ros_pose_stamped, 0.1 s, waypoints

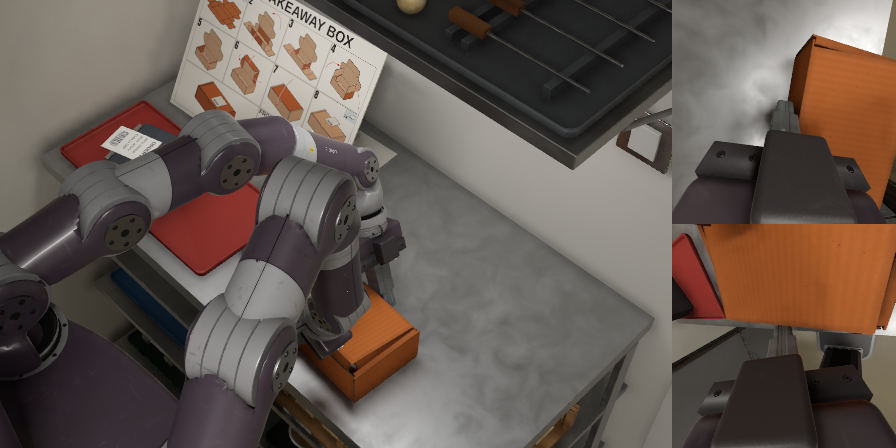R 404 28 88, 11 46 -88, -2 -88 -47, 0. L 561 6 47, -14 -46 -88, -99 8 12, 0. Base. Camera -165 -621 1311, 46 47 -75, 71 -71 0
right_pose: {position: {x: 0.4043, y: 0.0277, z: 0.0881}, orientation: {x: -0.969, y: 0.024, z: -0.053, w: 0.241}}
right_gripper: {position: 0.0000}
left_pose: {position: {x: 0.5615, y: 0.0055, z: 0.0474}, orientation: {x: 0.668, y: -0.701, z: 0.123, w: 0.217}}
left_gripper: {position: 0.0000}
base: {forward: 0.0000, left: 0.0000, turn_left: 0.000}

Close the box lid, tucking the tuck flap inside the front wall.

right_pose: {position: {x: 0.4125, y: 0.0278, z: 0.0879}, orientation: {x: -0.969, y: 0.024, z: -0.057, w: 0.237}}
right_gripper: {position: 0.0050}
left_pose: {position: {x: 0.5600, y: 0.0070, z: 0.0474}, orientation: {x: 0.668, y: -0.701, z: 0.122, w: 0.219}}
left_gripper: {position: 0.0044}
base: {forward: 0.0000, left: -0.0005, turn_left: 0.000}
